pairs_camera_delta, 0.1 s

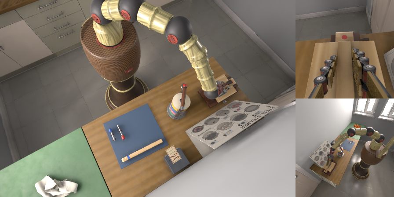R 529 -87 1145, 61 -18 77, 51 84 -20, 30. Base. Camera 1164, -1 -35 -94

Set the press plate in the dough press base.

position x=+0 y=+4 z=+9 rotation rx=-1.5 ry=+0.8 rz=-0.3 grip=-30 | base forward=+0 left=+0 turn_left=+0.0
